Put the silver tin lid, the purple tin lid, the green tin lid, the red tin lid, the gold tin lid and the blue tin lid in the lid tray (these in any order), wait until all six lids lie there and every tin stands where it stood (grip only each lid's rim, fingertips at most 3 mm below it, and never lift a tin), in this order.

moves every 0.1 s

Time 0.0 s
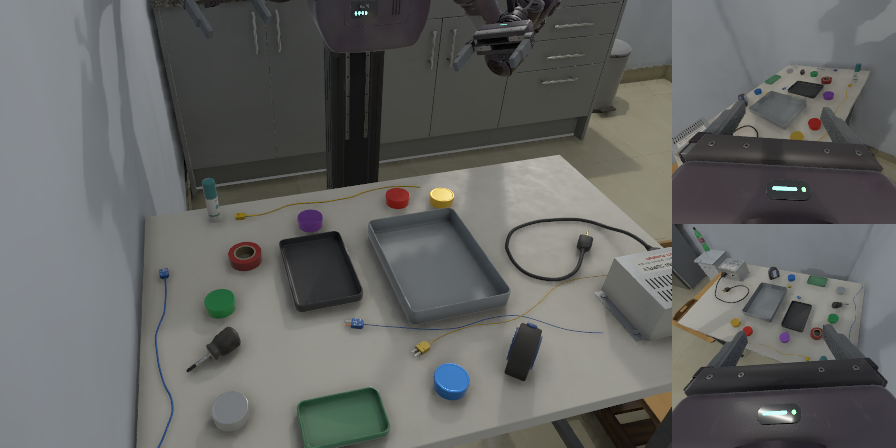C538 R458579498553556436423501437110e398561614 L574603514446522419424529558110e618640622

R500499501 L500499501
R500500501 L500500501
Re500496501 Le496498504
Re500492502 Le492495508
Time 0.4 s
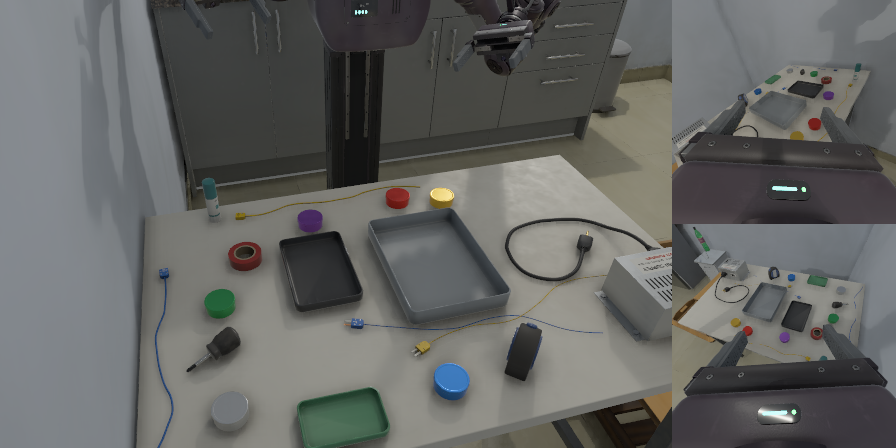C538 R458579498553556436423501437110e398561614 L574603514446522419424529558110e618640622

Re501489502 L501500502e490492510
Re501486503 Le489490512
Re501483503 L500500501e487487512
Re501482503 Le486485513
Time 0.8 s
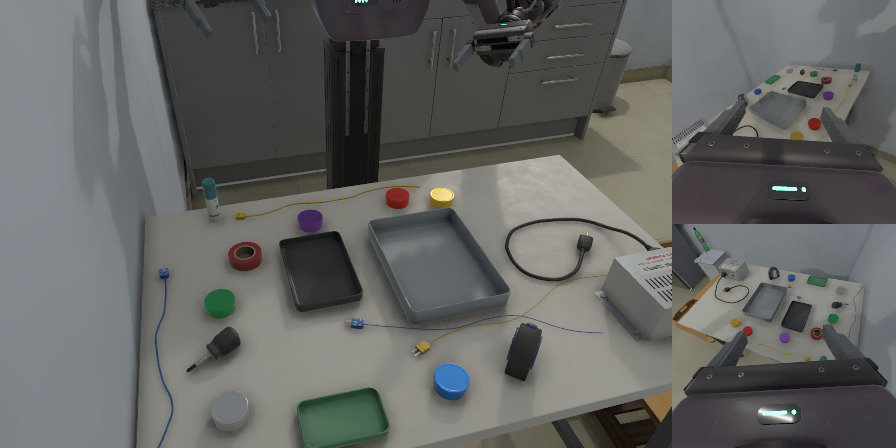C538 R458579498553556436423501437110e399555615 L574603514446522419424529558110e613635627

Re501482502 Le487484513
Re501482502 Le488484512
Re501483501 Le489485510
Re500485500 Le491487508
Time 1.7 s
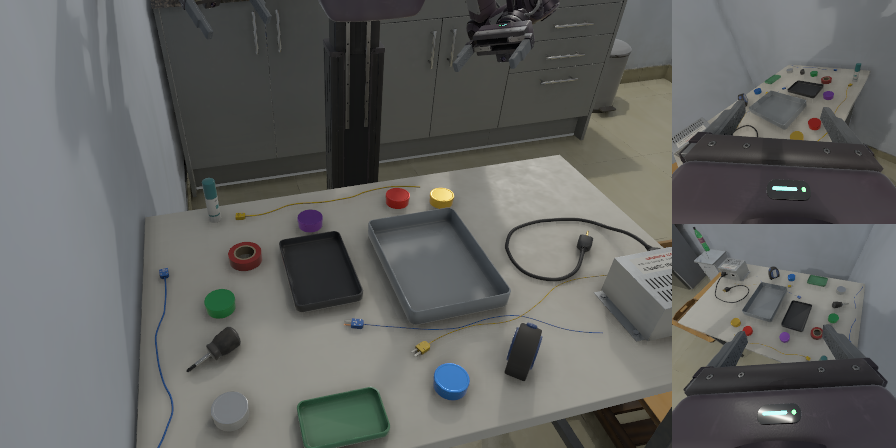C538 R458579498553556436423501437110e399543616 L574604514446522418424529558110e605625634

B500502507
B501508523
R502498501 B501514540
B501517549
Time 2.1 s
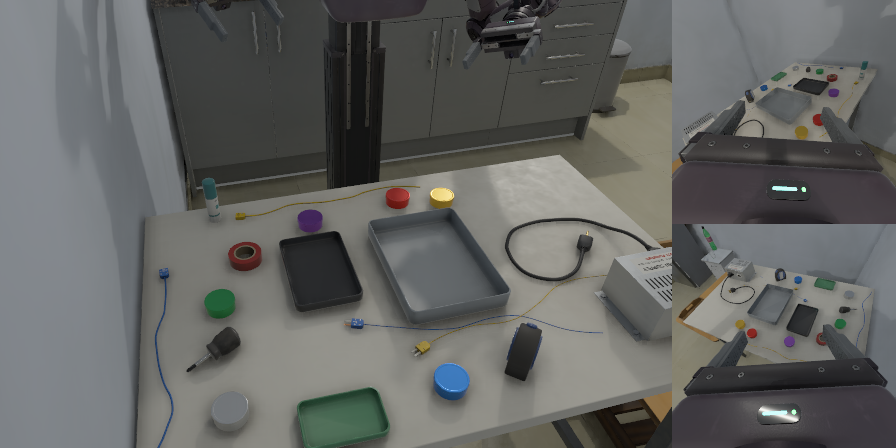C538 R468579495557555440427501432110e402543609 L583603518452522415420530553110e607625640

L504500502 B501517548
B501513538
B500507520
hold
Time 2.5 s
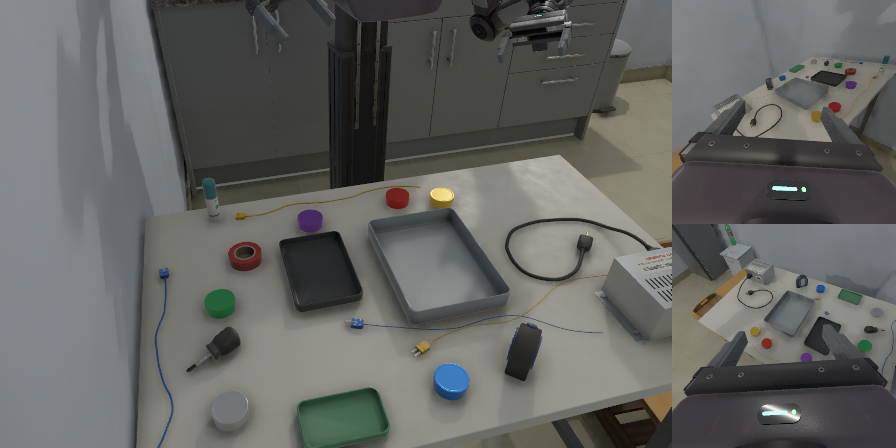C538 R490579491563556446435501424110e410543597 L601604527461521410415529544110e610625651

hold
hold
hold
hold
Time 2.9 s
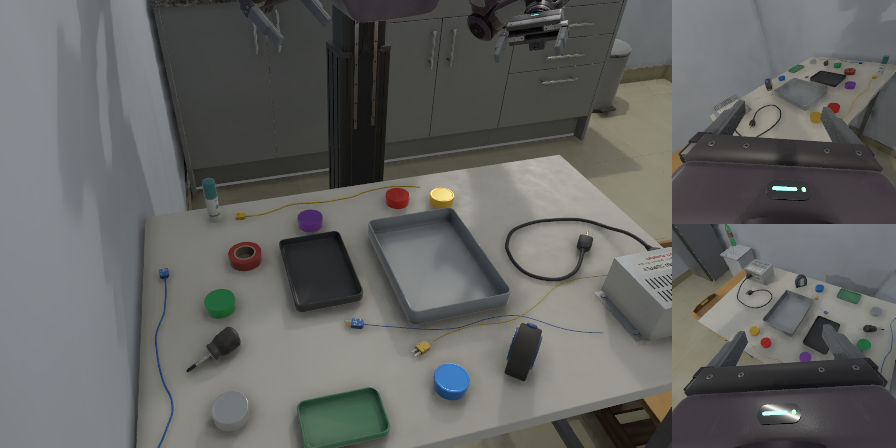C538 R488579491563556446435501424110e409543597 L599603527461522410415529544110e609625651

hold
hold
hold
hold
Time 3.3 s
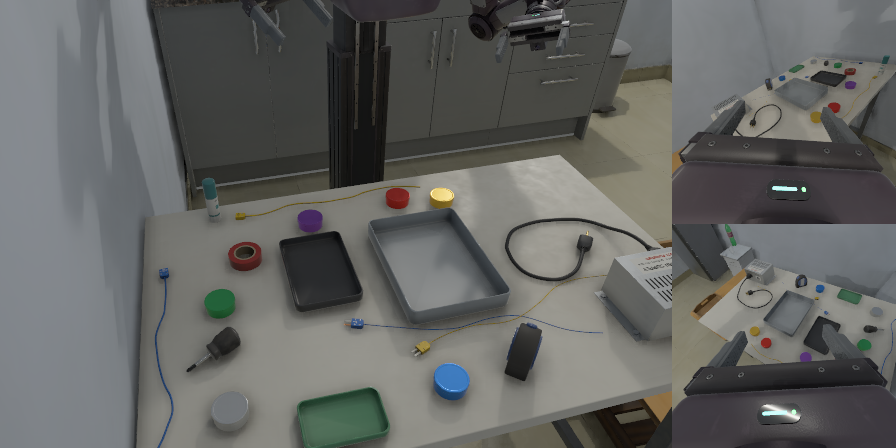C538 R488579491563556446435501424110e409543597 L600603527461522410415529544110e610625651

R500506499500501500462
R500515497500502500500
R500525495500503500500
R499533492500505501500
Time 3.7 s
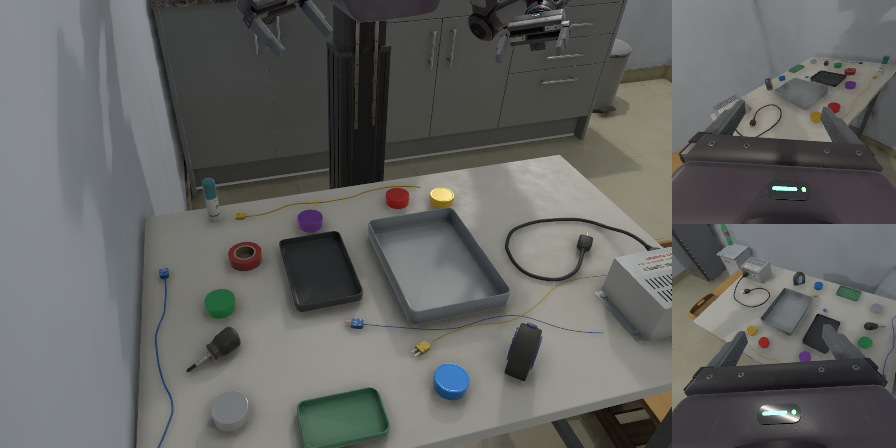C538 R488586489562556445433501426110e409543595 L600603527461522410415529544110e610625651

R498541490500506501500
R497546489500507500500
R497549488500508501500
R497549489500509501500
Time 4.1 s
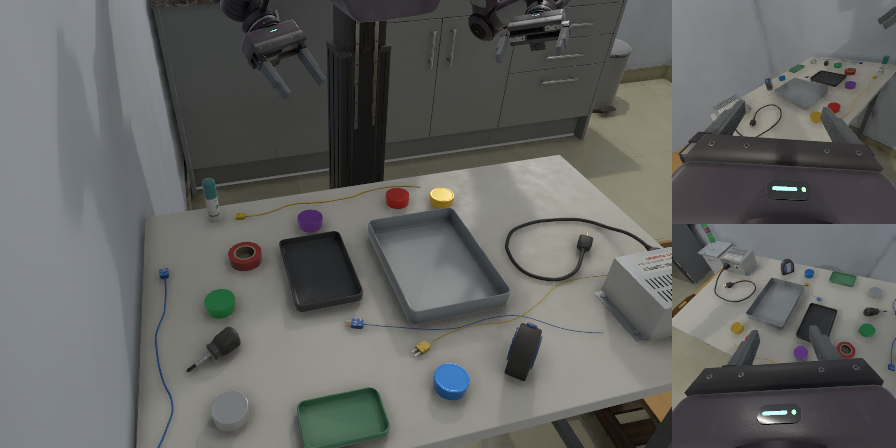C538 R487606484555557439426501433072e408543586 L600603527461522410415529544110e610625651

R497549489500509501500e497512470
R497549489500509501500e498516468
R497549488500509501500
R498548488500509501500
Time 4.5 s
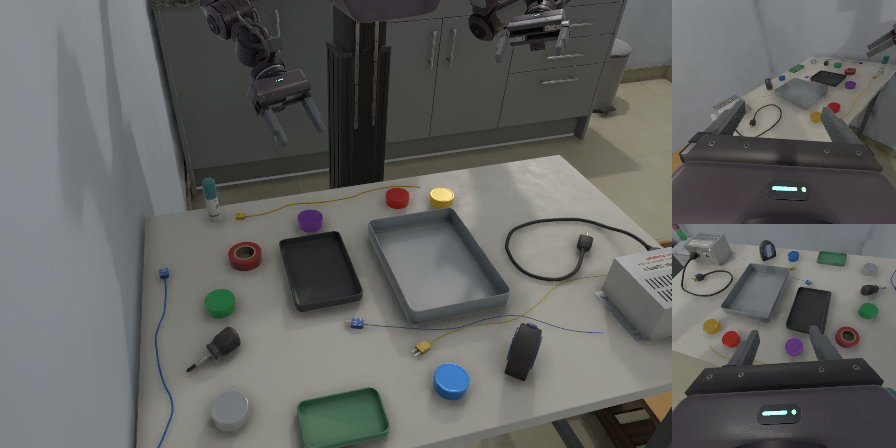C538 R486628478546558433417500444072e407549572 L599603527461522410415529544110e610625651

R499547488500508500500
R500544488500507500500
R501538490500505501500
R502530492500504501500
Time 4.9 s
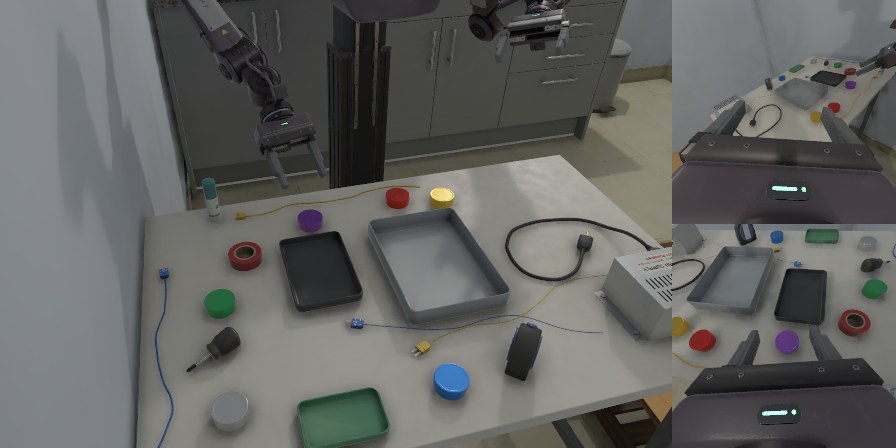C538 R486646473539558429412500452072e410558556 L599603527461522410415529544110e610625651

R501519496
R501509498
R501504499
R501502500
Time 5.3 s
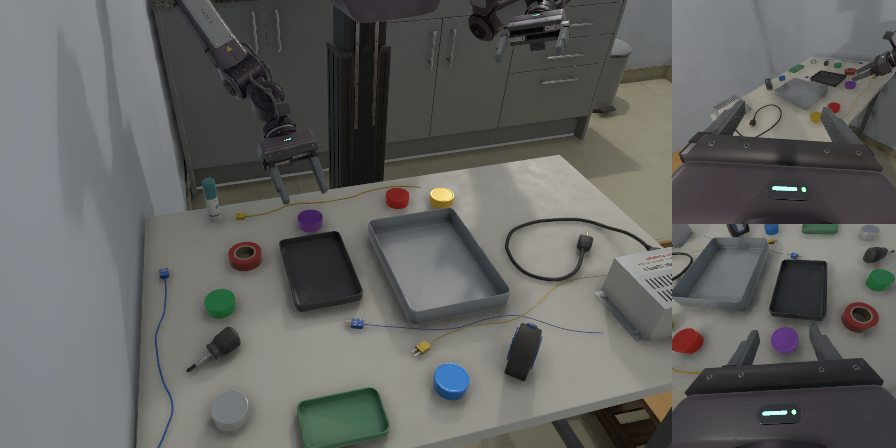C538 R486653471537558428411500454072e412562552 L599603527461522410415529544110e610625651

R501501501
R501500501
hold
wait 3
R500498501
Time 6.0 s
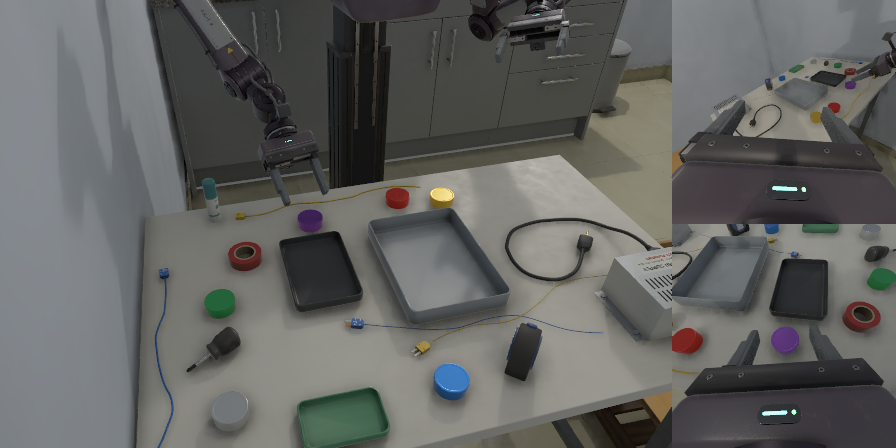C538 R486654471537558428411500454072e412562551 L599603527461522410415529544110e610625651

R500498502
R501498502
hold
hold
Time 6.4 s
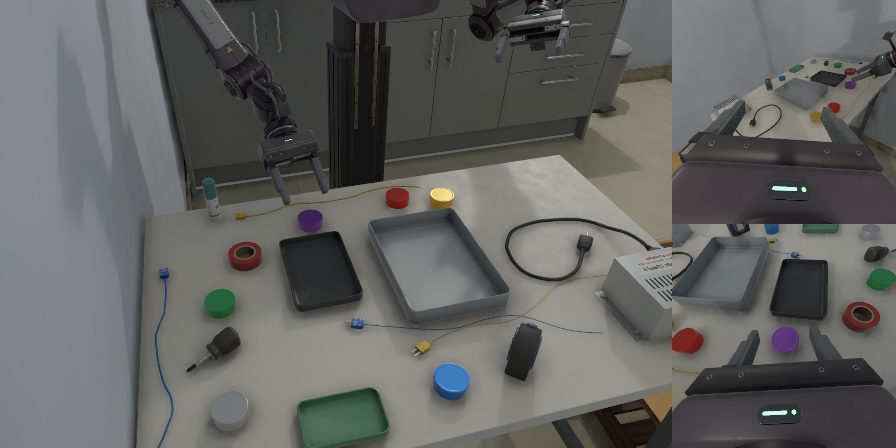C538 R486654471537558428411500454072e412562552 L599603527461522410415529544110e610625651

R503503497
R505508493
R504512493
R503514495
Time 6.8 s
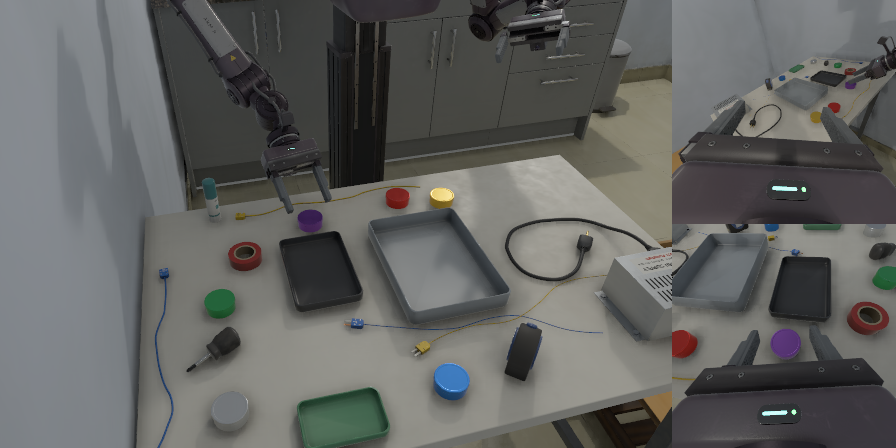C538 R488658468537558428411500454072e414565548 L600603527461522410415529544110e610625651

R502513498
R501511501
R501507502499500499500
R500504501
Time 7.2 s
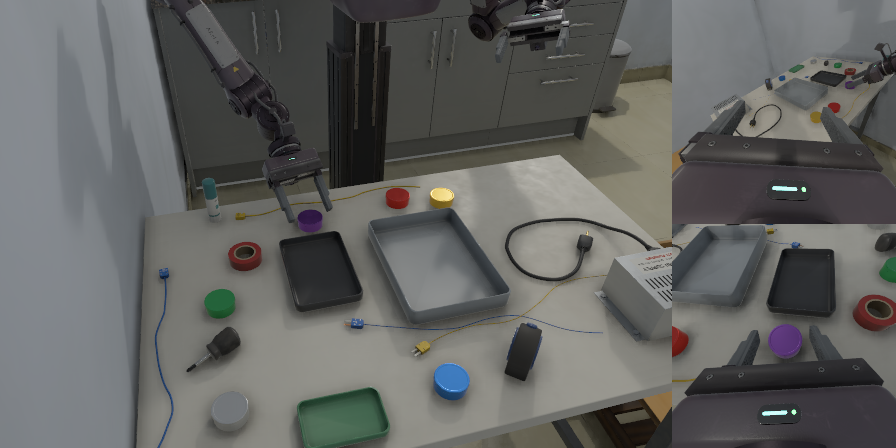C538 R488663468537558428411500454072e416568546 L599603527461522410415529544110e610625651

R500501501500500500500
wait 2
R501499501
R501499501500500500476
hold
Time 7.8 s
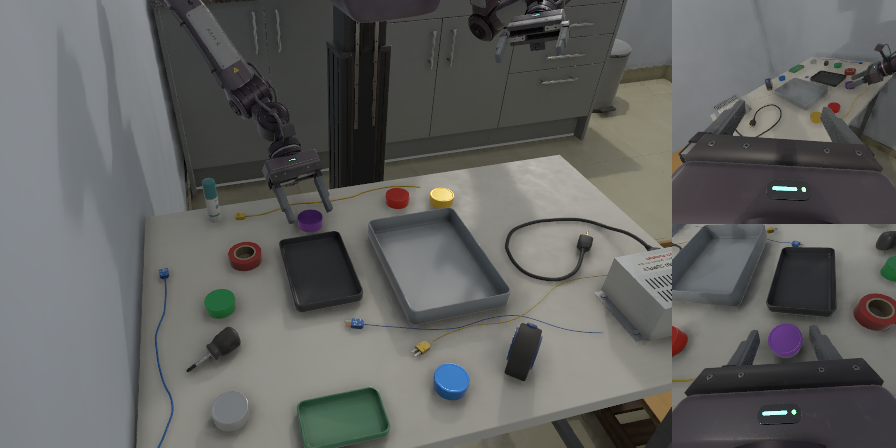C538 R488663468537558428411500454072e416568545 L599603527461522410415529544110e610625651

hold
hold
R500499501
hold
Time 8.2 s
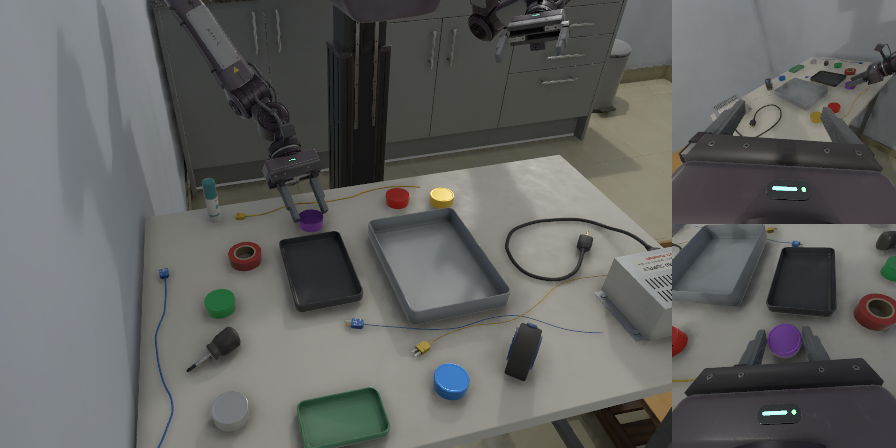C538 R488663468538558428411500454051e416568545 L599603527461522410415529544110e610625651

R500498501500500500494
R500492501
R501485500
R503477493
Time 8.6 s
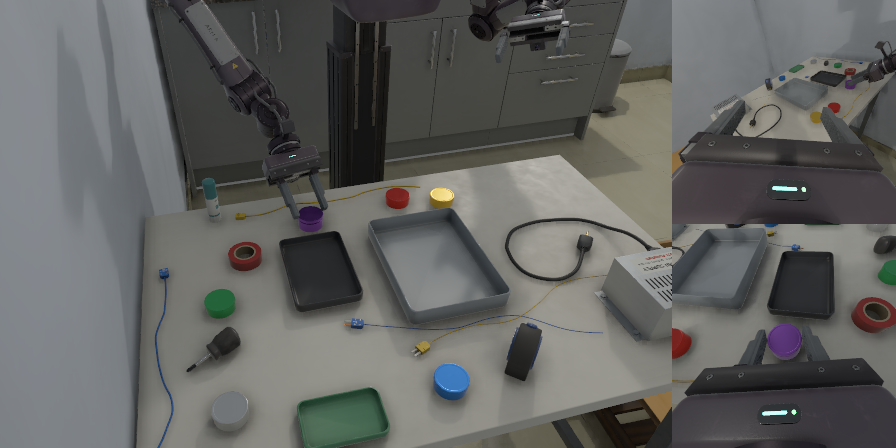C538 R488660467538558428411500454051e415567547 L599603527461522410415529544110e610625651

R505472484500501499500
R510474470501501497500
R513479457502501497500
R515485451502502496500e516508474
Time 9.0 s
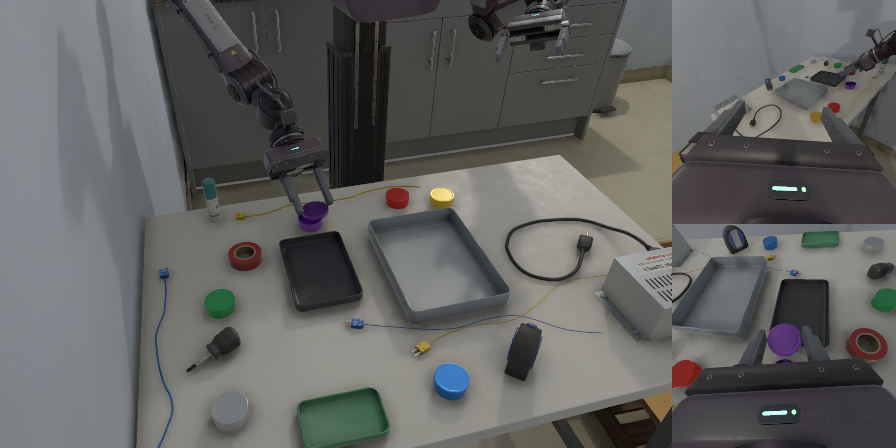C538 R492650455539558428411504455051e416566544 L599603527461522410415529544110e610625651

R515490449502502496500
R516496449502501496500
R516503453502502496500
R513510461501502497500
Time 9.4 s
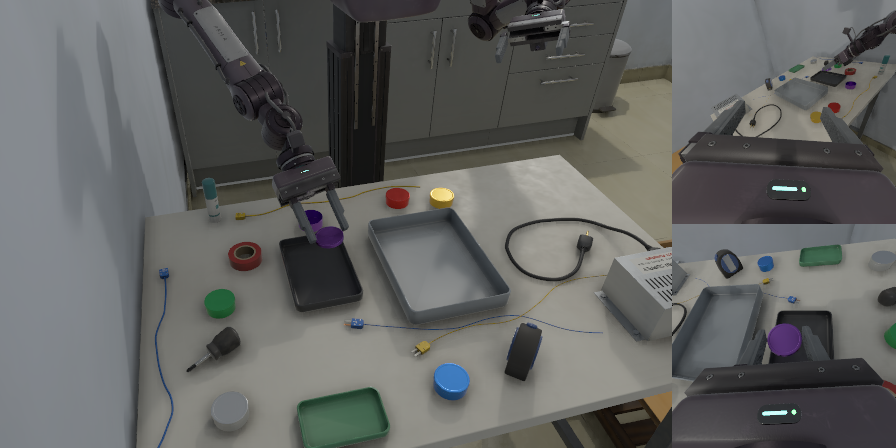C538 R499648432540558429410511458051e427572531 L599603527461522410415529544110e609625651

R510514471
R506514484500500499500
R503511493
R501506498
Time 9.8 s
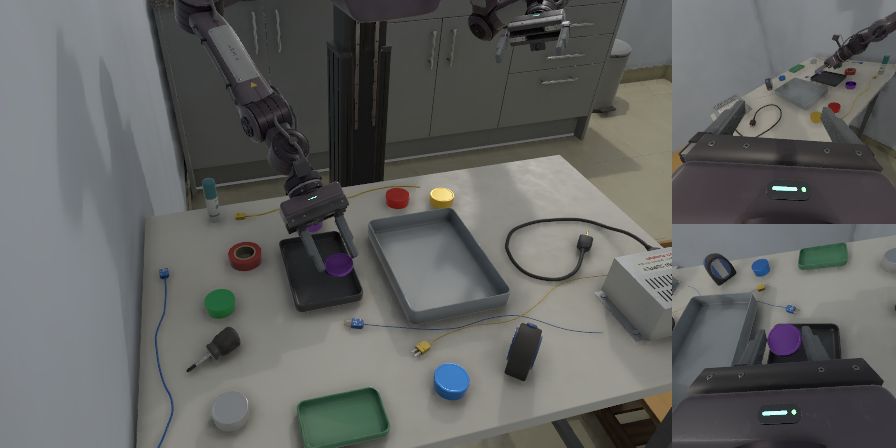C538 R502654423541558429410514458051e434576525 L600603527461522410415529544110e609625651

hold
hold
hold
R501501499502500500500
R502502497505499500500
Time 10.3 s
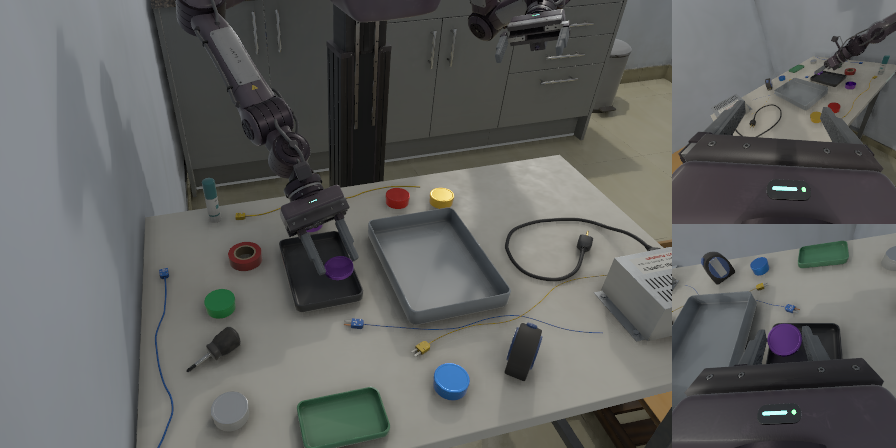C538 R503655422541558429410514459051e435577525 L599603527461522410415529544110e609625651

R503503496508498500500
R503505496510498500500
R503506497511498500500
R502505498510499499500
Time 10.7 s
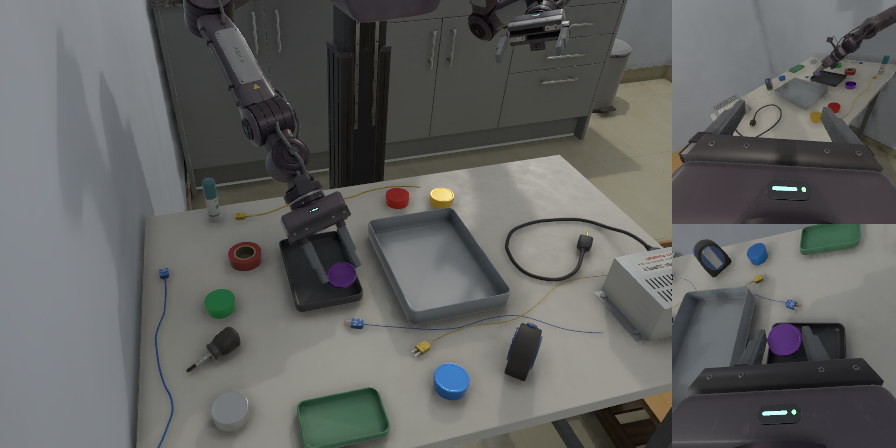C538 R504658420543567440411520458051e440577521 L600603527461522410415529544110e609625651

R501506499509499499500
R500506500507499500500
R501506501504499500500
R500508501502500500500
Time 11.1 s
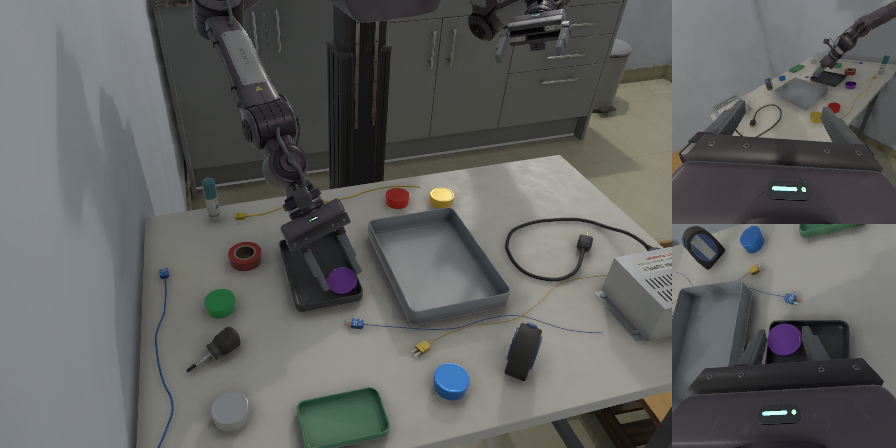C538 R504661419545573448412525460051e445577518 L600603527461522410415529544110e609625651

R500507501501500500500
R500504501
hold
hold
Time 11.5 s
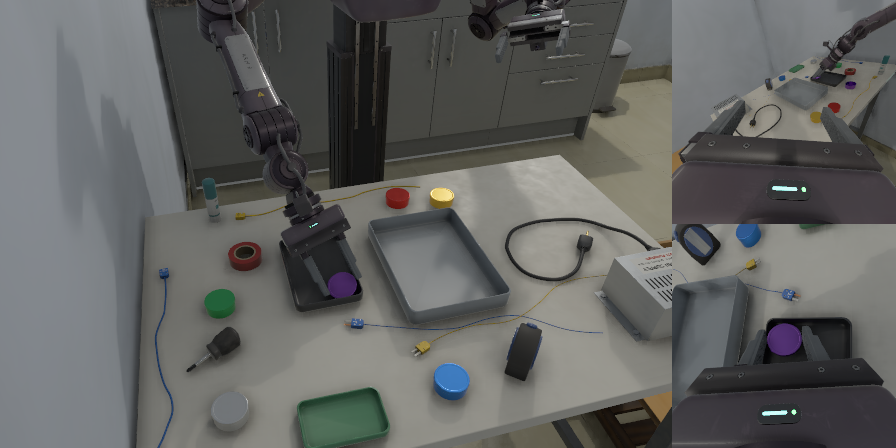C538 R504664419545573449412526460051e446579518 L599603527461522410415529544110e609625651

hold
R500499501500500500515
R500499501500500500506
hold
hold
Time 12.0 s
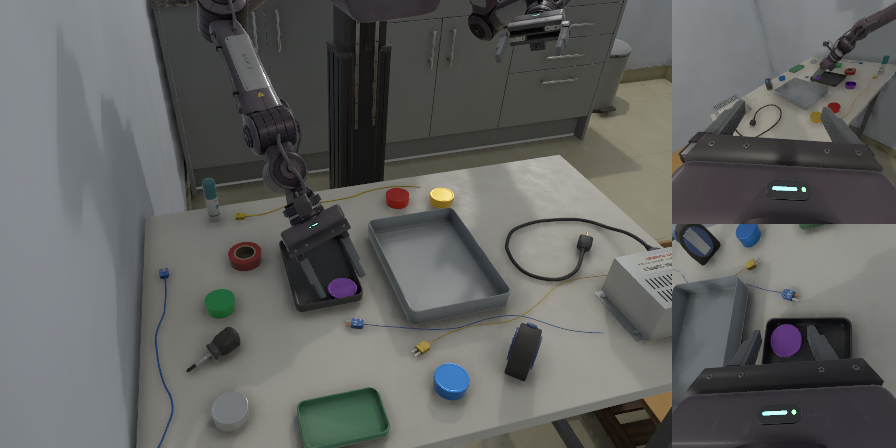C538 R504664419545573449412526460066e447579518 L599603527461522410415529544110e609625651

R501495502
R500489502
R501481505499499500500
R504475512498498501500
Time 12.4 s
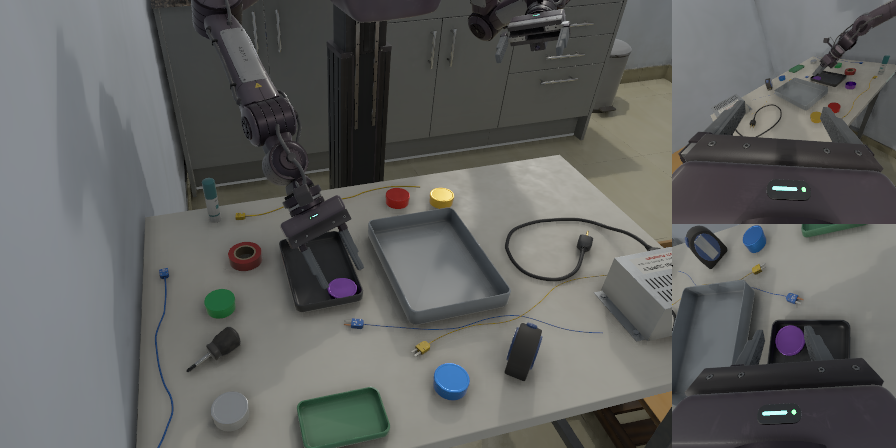C538 R505658420545573449412525459057e444576518 L600603527461522410415529544110e609625651

R508475524497497502500
R513477536495495502500
R515483544494494502500
R517487547493493502500
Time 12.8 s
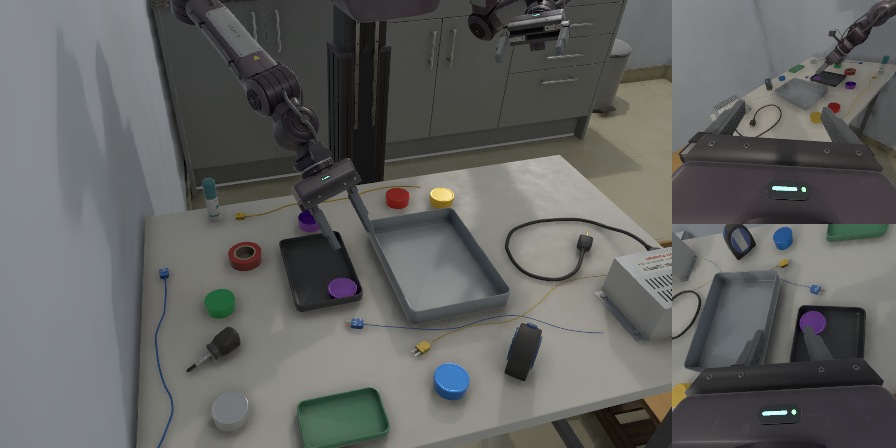C538 R510649436547570446415519451057e433571525 L599603527461522410415529544110e609625651

R518491548492493502500
R518492549492493502500e484493515
R518494549492492502500
R518495548492492501500
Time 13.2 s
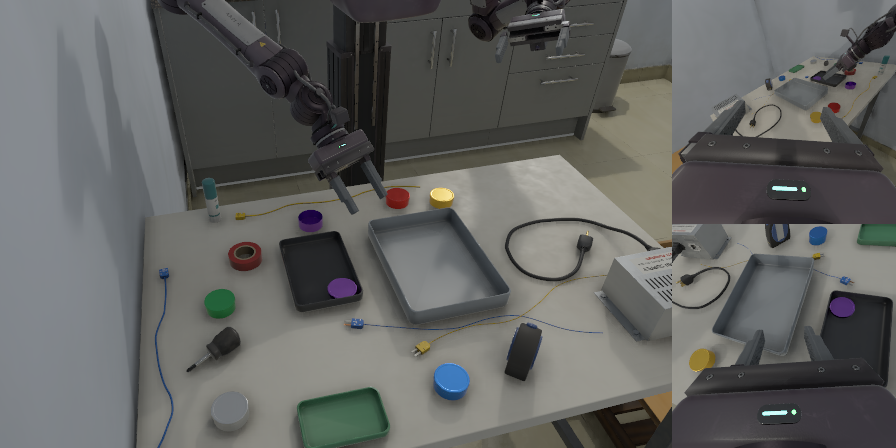C538 R518646458551565443421509439057e425569533 L600603527461522410415529544110e609625651

R518499549493493501500
R518500548492494501500
R519502548493495501500
R519505546495496500500
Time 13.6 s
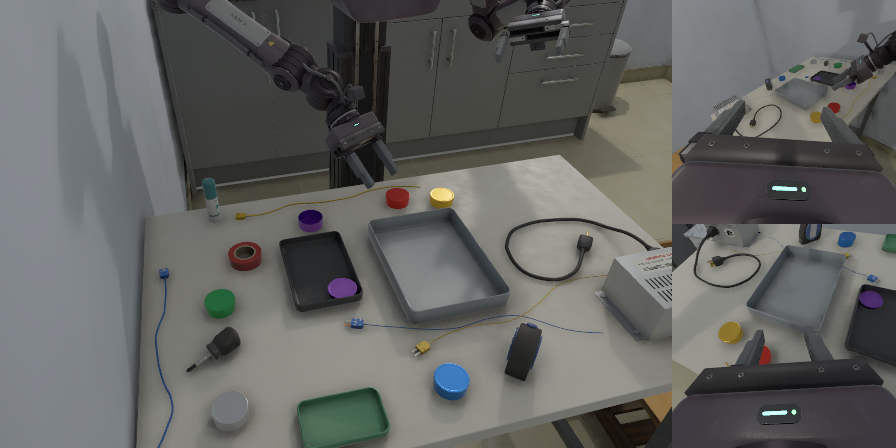C538 R524647476554560441426502433057e421569537 L599603527461522410415529544110e610625651

R518509540497497500500
R517513530
R513514519
R508513509
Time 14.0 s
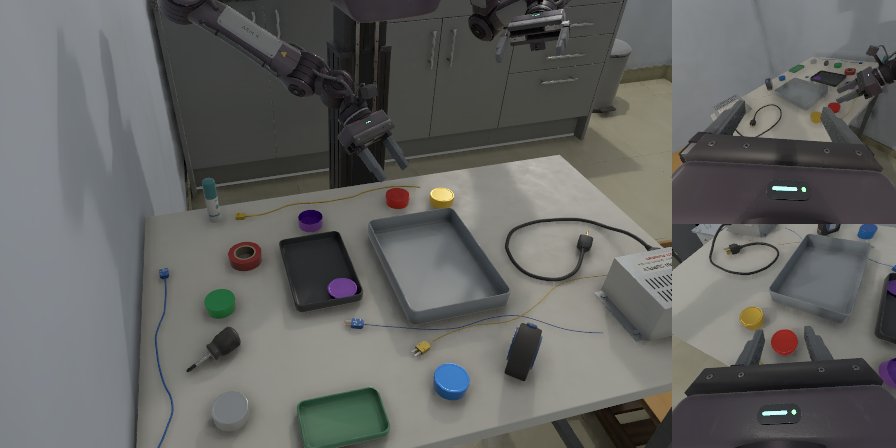C538 R532653490556559441427500431057e424575535 L600603527461522410415529544110e610625651

R504509503
hold
hold
hold
R502503497499500500515
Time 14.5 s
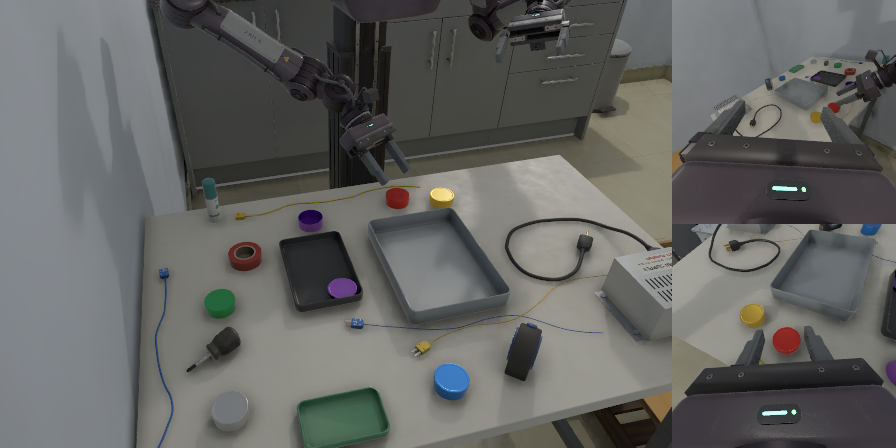C538 R532654490556559441427500431057e425576534 L600603527461522410415529544110e610625651

R505508494
R505512494500499500500
R504514495e510506492
R502513498e509505493
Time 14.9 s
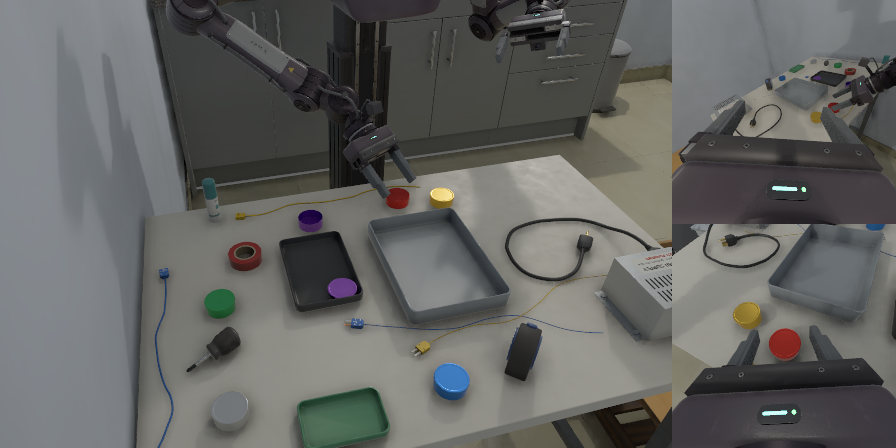C538 R534660487556559441428500431072e429579531 L600603527461522410415529544110e610625651

R501510501
R500507502
R499504501
R499502501
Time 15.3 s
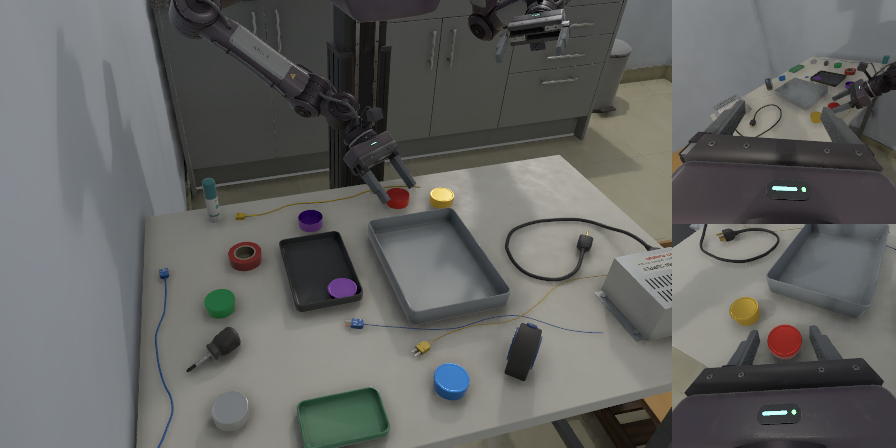C538 R535663487556558441428500431072e430580530 L600603527461522410415529544110e609625651

R500500501
hold
hold
R500499501500500500475
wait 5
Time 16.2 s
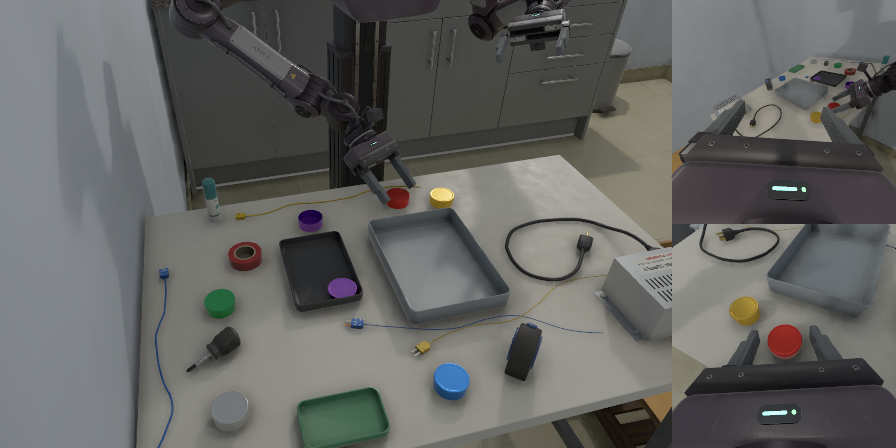C538 R535663487556559441428500431072e430581530 L600603527461522410415529544110e609625651

hold
hold
hold
hold
R500496501500500500495
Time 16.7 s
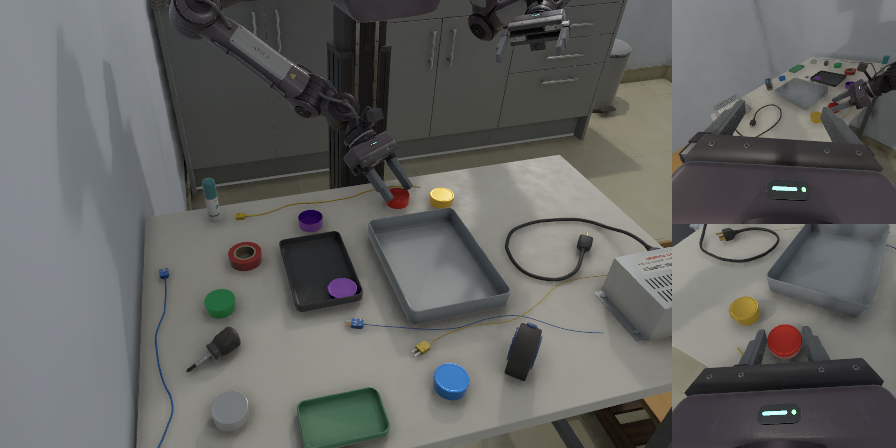C538 R535663487556559441428500431051e430581530 L600603527461522410415529544110e609625651

R500489501
R497482497500501500500
R492476490
R485475480500503501500
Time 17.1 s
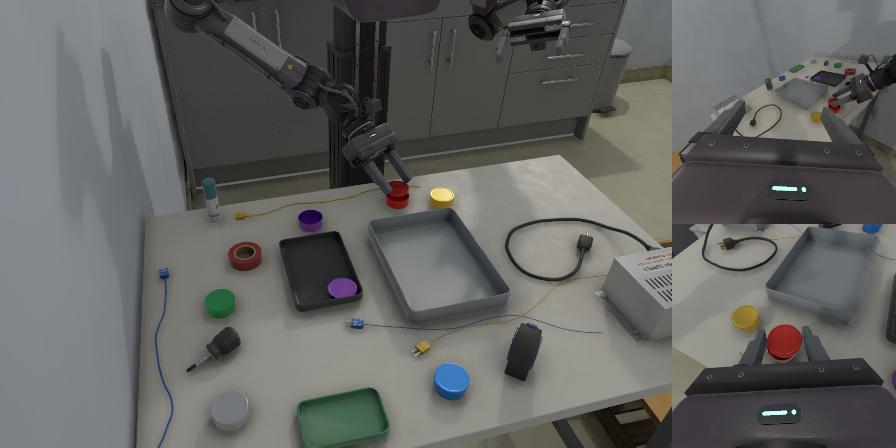C538 R533656485556559441427500431051e427577532 L600603527461522410415529544110e609625651

R477478469501507502500
R472483461502509503500
R470487458502510503500
R470490458502511503500
